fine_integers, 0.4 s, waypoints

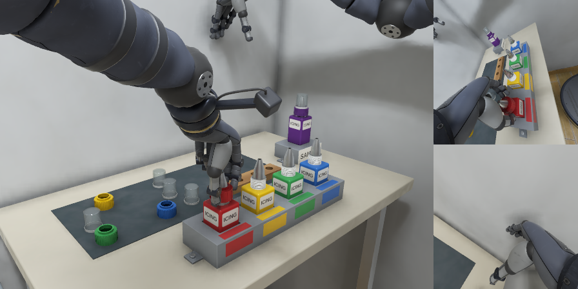R 681 -190 314, 0 0 -100, 100 0 0, 96, tips 15 -12 123, 21 106 124, 4 106 125, -13 107 122, -28 104 102. L 396 122 103, 0 0 -100, -42 91 1, 44, tips 15 -17 124, 24 -76 125, 7 -77 125, -10 -40 66, -21 -40 59. Camera 20 504 374, 67 -66 -34, -70 -72 0
68050,-18983,31369,-22213,-22201,16,9600,1494,-1205,12306,2111,10567,12423,395,10634,12532,-1254,10670,12162,-2815,10437,10222,39596,12177,10276,6704,-30654,-87,4408,1471,-1746,12421,2388,-7625,12525,686,-7683,12527,-998,-4040,6614,-2114,-3976,5896

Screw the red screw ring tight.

68060,-18997,31394,-22222,-22201,8,9600,1492,-1200,12307,2112,10562,12425,393,10631,12533,-1256,10666,12164,-2816,10434,10224,39762,12128,10303,16736,-26553,-48,4375,1480,-1770,12425,2382,-7624,12524,684,-7688,12523,-1000,-4042,6625,-2125,-3876,5990
